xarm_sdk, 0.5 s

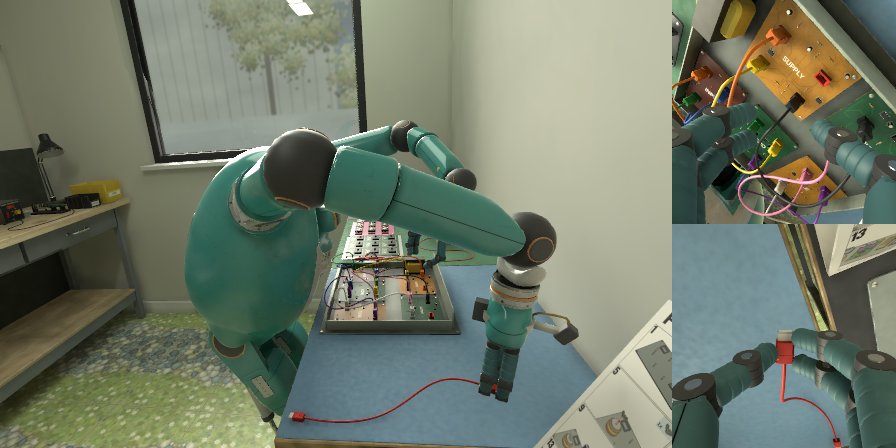R 460 -452 94, -10 5 -99, -35 -94 -1, 10, tips 0 -13 145, 12 14 146, -12 13 146. L 400 14 111, -39 22 -89, 53 -74 -41, 42, tips 0 30 146, 12 -29 147, -12 -29 147. Base. Camera 305 -937 501, -13 95 -28, 99 11 -8
right.set_servo_cartesian([460.3, -452.3, 94.3, -179.4, 6.5, -20.4])
right.set_gripper_position(65)
right.move_thumb(0.0, -13.2, 145.1)
right.move_index(11.5, 13.9, 146.2)
right.move_middle(-11.5, 13.3, 146.4)
left.set_servo_cartesian([400.2, 13.9, 110.9, -155.1, 9.8, 40.5])
left.set_gripper_position(282)
left.move_thumb(0.0, 29.9, 145.8)
left.move_index(11.5, -29.0, 146.8)
left.move_middle(-11.5, -28.9, 146.7)
base.move(0.0, 0.0, 0.0)

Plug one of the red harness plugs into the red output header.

right.set_servo_cartesian([359.0, -473.1, 213.3, -179.4, 21.8, -59.4])
right.set_gripper_position(0)
right.move_thumb(0.0, -3.2, 141.1)
right.move_index(11.5, 4.9, 143.1)
right.move_middle(-11.5, 4.3, 143.4)
left.set_servo_cartesian([396.5, 17.3, 128.5, -157.6, 11.4, 55.1])
left.set_gripper_position(280)
left.move_thumb(0.0, 30.1, 145.8)
left.move_index(11.5, -28.6, 146.7)
left.move_middle(-11.5, -29.0, 146.6)
base.move(0.1, 0.0, 0.0)
